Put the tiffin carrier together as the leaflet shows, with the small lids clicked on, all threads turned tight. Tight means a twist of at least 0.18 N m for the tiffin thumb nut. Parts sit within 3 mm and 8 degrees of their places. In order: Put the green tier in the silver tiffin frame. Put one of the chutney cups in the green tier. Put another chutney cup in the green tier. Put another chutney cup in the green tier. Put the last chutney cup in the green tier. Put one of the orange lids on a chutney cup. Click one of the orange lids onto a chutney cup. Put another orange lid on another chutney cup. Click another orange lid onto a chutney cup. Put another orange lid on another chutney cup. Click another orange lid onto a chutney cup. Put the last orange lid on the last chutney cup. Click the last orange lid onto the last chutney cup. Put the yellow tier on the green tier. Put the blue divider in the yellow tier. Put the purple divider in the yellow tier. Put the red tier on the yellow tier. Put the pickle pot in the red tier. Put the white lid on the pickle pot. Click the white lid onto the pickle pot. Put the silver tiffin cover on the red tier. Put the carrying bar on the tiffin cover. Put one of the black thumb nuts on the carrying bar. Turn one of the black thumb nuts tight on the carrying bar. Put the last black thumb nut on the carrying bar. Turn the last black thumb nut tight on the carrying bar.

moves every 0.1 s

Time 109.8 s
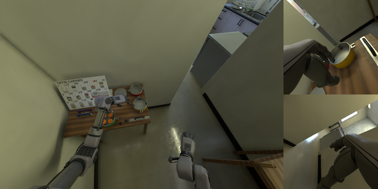C557 R577684276545588517517473595096t515488623i526605624m505606625r484606622l460602603e563648162 L465691351517597515411522461042t515482624i523425625m505425625r487426622l466425610e429649254 E512558

L546534514496513495500t500495500i500503500
L537530511496511496500t501479495i499510498m500506498
L530525508497509497500t500499500i500501500m500501500
L515514505498505499500i500497501m500499501
L505506501m500497501
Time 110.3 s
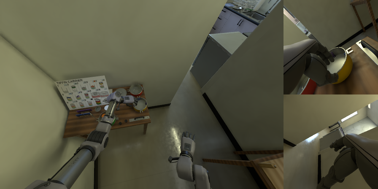C557 R577684276544588517517473595096t515488623i526605624m505606625r484606622l460602603e563648162 L480703355525597507407525474035t515477624i523427625m505427625r487427622l466426610e443640271 E512558

L500500499500500500500i500498500
L499500499
hold
L499502500
L500512499
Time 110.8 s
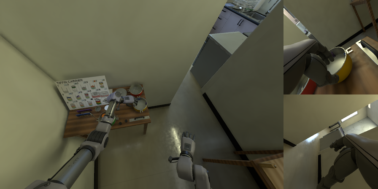C557 R577684276544588517517473595096t515488623i526605624m505606625r484606622l460602603e563648162 L480703355525597507407526474038t515479624i523427625m505426625r487427622l466426610e443640271 E512558

L500522498500499500500
L501524498
L500519500500499500500
L500513501
L500508500
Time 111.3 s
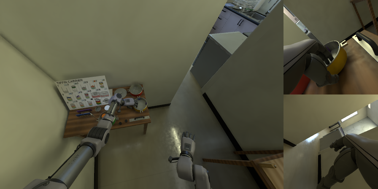C557 R577684276544588517517473595096t515488623i526605624m505606625r484606622l460602603e563648162 L480713355525597507407526473038t515479624i523427625m505426625r487427622l466426610e444637275 E512558

hold
hold
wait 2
Lt500496500i500503500m500503500r500504500l501502500
Lt500494500i500504500m500505500r500505500l501504500
Li500504500m500505500r500505500l501504500
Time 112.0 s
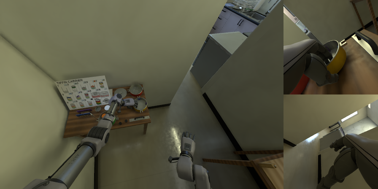C557 R577684276544588517517473595096t515488623i526605624m505606625r484606622l460602603e563648162 L480714354525597507407526473032t515476624i523429625m505429625r487430622l467428610e444637276 E512558

Lt500495500i500504500m500505500r500505500l501504500
Lt500496500i500504500m500505500r500505500l501505500
Lt500496500i500504500m500505500r500505500l501505500
Lt500496500i500504500m500505500r500501500l501505500
Lt500496500i500504500m500505500l501506500
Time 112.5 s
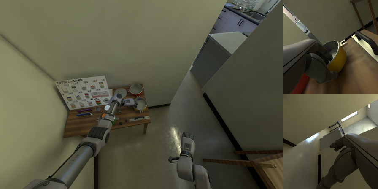C557 R577684276544588517517473595096t515488623i526605624m505606625r484606622l460602603e563648162 L480714354525597507407526473018t515469624i522435625m505437625r488436622l468435610e444637276 E512558

Lt500496500i500505500m500505500l501506500
Lt500495500i500505500m500505500l500501500
Lt500495500i500505500m500505500
Lt499500500i500505500m500505500
Lt500501500i500505500m500500499
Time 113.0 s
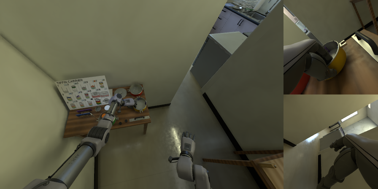C557 R577684276544588517517473595096t515488623i526605624m505606625r484606622l460602603e563648162 L480714354525597507407526473007t515464625i521442625m505443626r488435622l469438610e444637276 E512558

Li500505500
Li499505500m500498500
Lt502477491i499511495m500507498r500504499l500503499
Lt505460479i498519489m500513495r500506498l500504499
Lt504466483i499516491m500510496
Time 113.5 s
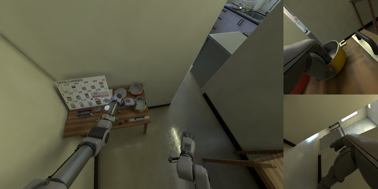C557 R577684276544588517517473595096t515488623i526605624m505606625r484606622l460602603e563648162 L480714354524597507407526473000t515462624i521446626m505448624r488437621l469439609e444637276 E512558

Lt505465480i498522488m500507496r500505498
L500499501t505464479i498525487m500508496
L500498501
L500495501
L500489500m500508495
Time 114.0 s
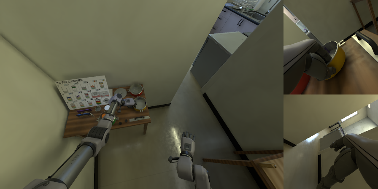C557 R577684276544588517517473595096t515488623i526605624m505606625r484606622l460602603e563648162 L480713354524597507407525473000t515459623i521445625m505449624r488438621l469439609e444637276 E512558

L500481500
L499470500500497500500
L498459501500493499500t506462477i498526485m500509495l500503499
L490454502500486499500t507458472i498529483m500511494r500506498l500503499
L478454506501477499500t508455467i497532481m500512493r501507498l500503499
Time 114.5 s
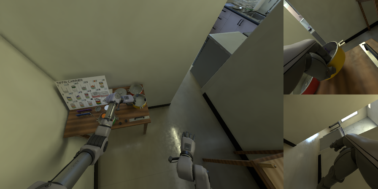C557 R577684276544588517517473595096t515488623i526605624m505606625r484606622l460602603e563648162 L479697355523597509410525464000t516459623i521445625m505449623r488438621l469440609e442644265 E512558

L466456508501472499500t508453464i497533479m500513492l500502500
L458460509501472499500l499502500
L451463508501472499500t508454465r501508497l500503500
L448468505501472499500
L445473500501472499500l500504499
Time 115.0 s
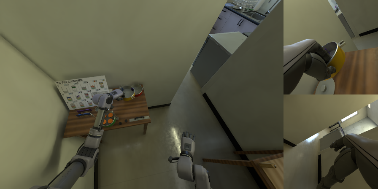C557 R577684276544588517517473595096t515488623i526605624m505606625r484606622l460602603e563648162 L459678358517597520435526428000t515458622i521445625m505449623r488438621l469440609e429650252 E512558

L445477494501471499500
L448481486501470500500
L453485476501469500500
L462490466501469500500
L471494458501469500500
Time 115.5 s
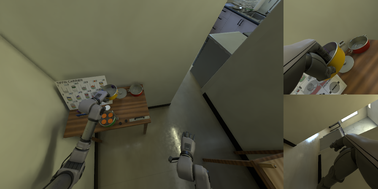C557 R577684276544588517517473595096t515488623i526605624m505606625r484606622l460602603e563648162 L432668351506596527480528406000t515459622i521445625m505449623r488439621l469441609e416652236 E512558

L481498449500472500500l499503499
L491501444500479500500t508454466l499503499
L499504440500487501500l499502500
L506506438500494501500l499502500
L511508444l499502500
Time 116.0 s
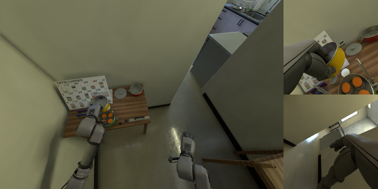C557 R577684276544588517517473595096t515488623i526605624m505606625r484606622l460602603e563648162 L427667320495596528517529406000t515459622i521445625m505449623r488439621l469440609e422654207 E512558

L511511459l499503499
L509510475t508455466l499504499
L504506490l499503499
Ll499502500
Ll499502500
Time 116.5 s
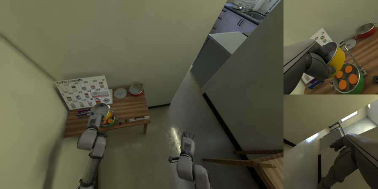C557 R577684276544588517517473595096t515488623i526605624m505606625r484606622l460602603e563648162 L430671308495596528517528406000t516459622i521445625m505449623r488439621l469441609e430652194 E512558

Lm500514492l499503499
L501500500500500501500t508455467l499504499
L501500502499501502500l499503499
L500501503499502502500r501508497l499502500
L500502502t507455467l499502500
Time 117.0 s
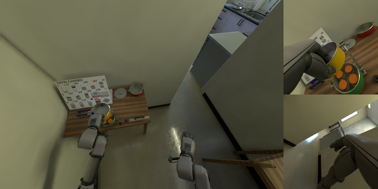C557 R577684276544588517517473595096t515488623i526605624m505606625r484606622l460602603e563648162 L430671309494596527515527405000t516459622i521445625m505449624r488439621l469441609e431653195 E512558

L500505500l499502500
L500509499l499503499
L500513500l499504499
L499515500l499503499
L500513500l498502500
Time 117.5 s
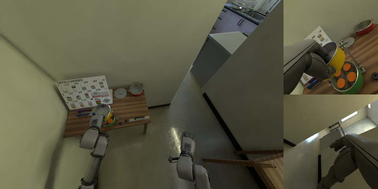C557 R577684276544588517517473595096t515488623i526605624m505606625r484606622l460602603e563648162 L430677309494596526515527405000t516459622i521445625m505449624r488439621l469441609e431652194 E512558

L499510501l498502500
L500506501m500514491l498503499
L501503501l499504499
L502502500t507455468l498503499
L501502498i497534478l498502500
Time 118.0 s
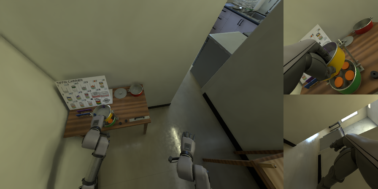C557 R577684276544588517517473595096t515488623i526605624m505606625r484606622l460602603e563648162 L431680309494596527515527405000t516459622i521445625m505449623r488439621l469441609e431652193 E512558

Ll498502500
L498501498l498502500
L497501500l498503499
L499502501t507456468l498503499
Ll498503499
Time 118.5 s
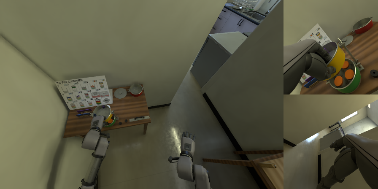C557 R577684276544588517517473595096t515488623i526605624m505606625r484606622l460602603e563648162 L430681309494596526515527405000t516459622i521445625m505449623r488439621l469441609e430652193 E512558

Ll498502500
Lr501508497l498502500
Ll498502500
Ll498503499
L501502500499500501500t507456469l498503499
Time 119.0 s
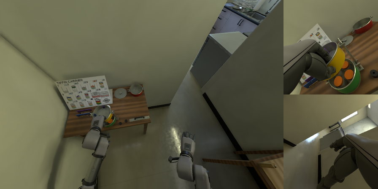C557 R577684276544588517517473595096t515488623i526605624m505606625r484606622l460602603e563648162 L430681309494596526515527405000t516459622i521445625m505449623r488439621l469441609e431652193 E512558

L501505500497500501500l498503499
L501508500496499500500l498502500
L500511500l498502500
L500515500l498502500
L500520500t506456469r501509496l498503499
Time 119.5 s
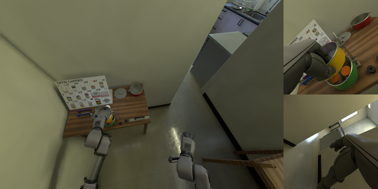C557 R577684276544588517517473595096t515488623i526605624m505606625r484606622l460602603e563648162 L431688309493597522515523404000t516459623i521445625m505449623r488439621l469441609e432652194 E512558

L500521500l498503499
L500519500l498502500
L500515500r501508497l497502500
L500512500l497502500
L500508500l497503499
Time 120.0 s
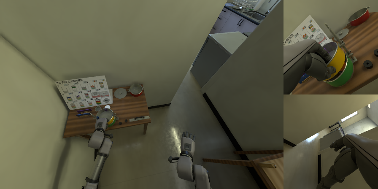C557 R577684276544588517517473595096t515488623i526605624m505606625r484606622l460602603e563648162 L431696309493597522515523404000t515459623i521445625m505449623r488439621l469441609e432652194 E512558

L500507500l497503499
L500505501t506456470l497502500
L500502502l497502500
L499501502l497502500
L499503501501500500500l497503499
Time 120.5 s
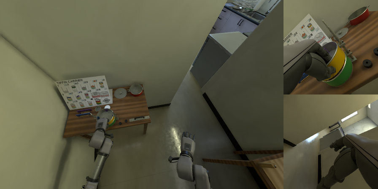C557 R577684276544588517517473595096t515488623i526605624m505606625r484606622l460602603e563648162 L431699309493597522515523404000t515459623i521445625m505449623r488439621l469441609e432653194 E512558

L500504499l497503499
L500504498499500500500t507456469l497502500
L500503499498500500500r501509496l497501500
L500501500l497501500
Ll497502500
Lr501508497l497501500
Ll497502500
L500500500499500500500t502475488i499518491m500507496r500504498l498501500
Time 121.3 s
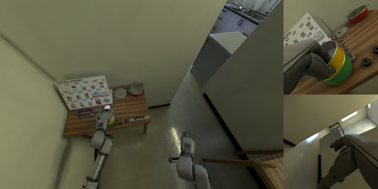C557 R577684276544588517517473595096t515488623i526605624m505606625r484606622l460602603e563648162 L431700309494598521515522404000t515459623i521445625m505450623r488440621l470442608e432653194 E512558

Lt500501500i500501500m500501500r500501500
L500499500i500499500m500499500r500499500l500499500
L500499499l500498500
Lt500499499i500499499m500499499r500499500
L500499500t500500499m500499499r500499500l500498500
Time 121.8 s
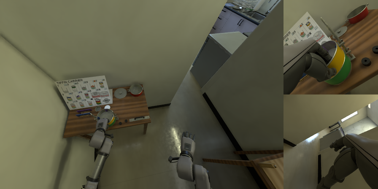C557 R577684276544588517517473595096t515488623i526605624m505606625r484606622l460602603e563648162 L431700309494598520515521403001t516462623i521443625m505447624r488438621l469440609e432653195 E512558

L500498500t499504500i500496500m500495500r500495500l499495500
L500496500t499509501i501492500m500489501r499491500l498491501
L500492500t499512501i501489500m500487502r499488500l498488501
L500487500t500512501i501489500m500487501r499488501l497488500
L500487500i501494501m500492501r499493501
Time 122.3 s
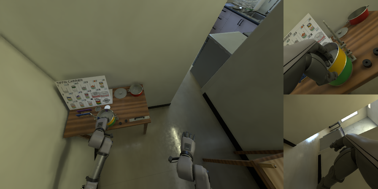C557 R577684276544588517517473595096t515488623i526605624m505606625r484606622l460602603e563648162 L431697309494598520515521403023t515472624i522433625m505435625r487427621l467429610e432653194 E512558

Li500498500r500498500l499497500
L499502500r500501500l500501500
L500508500m500499500r500502500l501502500
L500509500r500502500l501503500
L501506500r500503500
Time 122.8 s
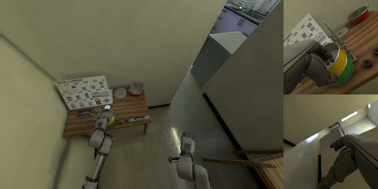C557 R577684276544588517517473595096t515488623i526605624m505606625r484606622l460602603e563648162 L431697309494598520515521403034t515478624i523429625m505429625r487424622l466425609e432653194 E512558

Lr500503500l500502500
Lr500503500
Lr500502500l500501500
Lt500501501i500498501
Lt500508502i501489502m500495501r501506498l500502500
Lt500520502i502480502m500483502r501519486l503515496
